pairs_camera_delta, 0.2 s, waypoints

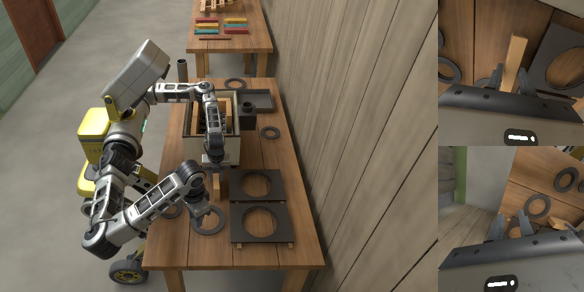R -73 226 956, 0 73 68, -55 -57 61, 29. L -12 134 1302, 0 74 68, 100 -4 4, 34. Base. Camera 1065, -1 -73 -68

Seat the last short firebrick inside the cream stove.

L: position x=+0 y=+5 z=+5 rotation rx=+0.0 ry=+0.2 rz=-0.2 | base forward=+0 left=+0 turn_left=+0.0
